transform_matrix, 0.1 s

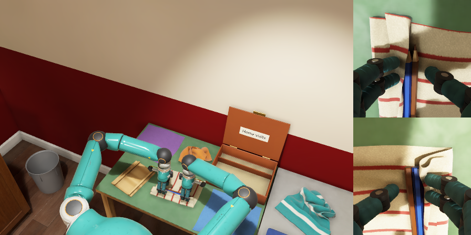R 507 -72 28, 0 0 -100, -100 -7 0, 31, tips 0 -25 145, 12 23 147, -12 23 147. L 495 46 27, 0 0 -100, 100 7 0, 30, tips 0 24 145, 12 -23 146, -12 -23 147. Base. Camera -341 -406 1336, 68 32 -66, 43 -90 0
right matrix: 0.066 -0.998 -0.002 0.507 -0.998 -0.066 0.003 -0.072 -0.004 0.002 -1.000 0.028; gripper: 0.031; thumb: 0.000 -0.025 0.145; index: 0.012 0.023 0.147; middle: -0.012 0.023 0.147
left matrix: -0.068 0.998 0.003 0.495 0.998 0.068 -0.005 0.046 -0.005 0.002 -1.000 0.027; gripper: 0.030; thumb: 0.000 0.024 0.145; index: 0.012 -0.023 0.146; middle: -0.012 -0.023 0.147
base: 0.000 0.000 0.000

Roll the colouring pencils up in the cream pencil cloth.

right matrix: 0.067 -0.998 0.001 0.511 -0.998 -0.067 0.002 -0.073 -0.002 -0.001 -1.000 0.027; index: 0.012 0.024 0.147; middle: -0.012 0.024 0.147
left matrix: -0.068 0.998 0.005 0.500 0.998 0.068 -0.004 0.046 -0.005 0.004 -1.000 0.027
